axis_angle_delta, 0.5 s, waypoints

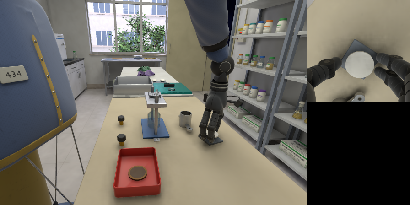R 732 219 34, 0 0 -100, -43 -90 0, 65, tips 0 -44 176, 15 43 178, -15 43 178. Base. Camera 626 -398 368, -20 92 -34, 97 22 2

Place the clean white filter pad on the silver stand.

position: 0.0 -0.1 0.0; gripper: 5.6; thumb: 0.0 0.5 0.0; index: 0.0 -0.5 0.0; middle: 0.0 -0.5 0.0
base: 0.0 0.0 0.0
